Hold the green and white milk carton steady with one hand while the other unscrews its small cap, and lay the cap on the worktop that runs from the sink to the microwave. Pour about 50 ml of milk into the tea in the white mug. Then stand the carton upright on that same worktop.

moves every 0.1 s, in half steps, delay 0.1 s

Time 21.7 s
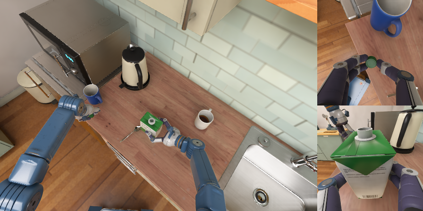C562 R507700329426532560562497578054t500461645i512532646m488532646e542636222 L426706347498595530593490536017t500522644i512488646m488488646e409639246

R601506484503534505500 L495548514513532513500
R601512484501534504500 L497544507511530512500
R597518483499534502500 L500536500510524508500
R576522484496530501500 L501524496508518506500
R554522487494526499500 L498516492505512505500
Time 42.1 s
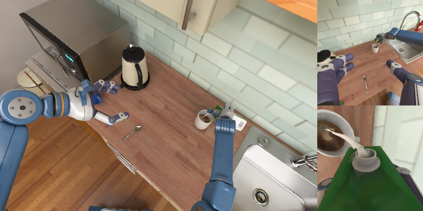C562 R594689343541568561534427559040t500462644i512518646m488521647e540640227 L476616315576554536539507408075t500546645i512455647m488454646e410619219

R497494488500500500500
R497496486505502511500
R495498487510502524500
R495496487511502530500
R493496489512500532500
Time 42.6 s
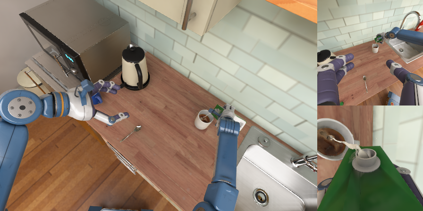C562 R593689344533569564543428555040t500462644i512518646m488521647e542641227 L476616315576554536539506408075t500546645i512455647m488454646e410619219

R489496490512500534500
R489496490512502534500
R491496490512502532500
R495496489514502532500
R499498486512500534500
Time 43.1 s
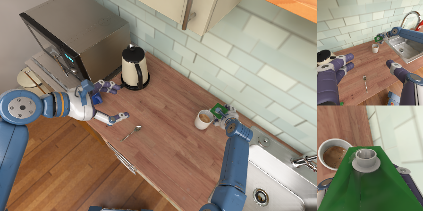C562 R591690345512568572563438547040t500463644i512518646m488521647e547644225 L476616315576554536539506408075t500546645i512455647m488454646e410619219

R502498483512500534500
R502498483512502532500
R503498485513502530500
R501496485510500526500
R501496485507500521500
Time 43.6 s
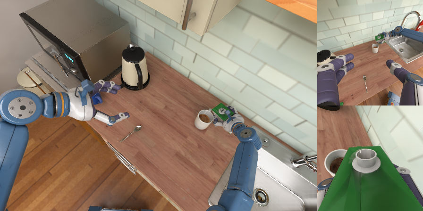C562 R591690344493559580579454541040t500463644i512518646m488522647e552649224 L476616315576554536539507408075t500546645i512455647m488454646e410619219

R497496486505502513500
hold
hold
hold
hold
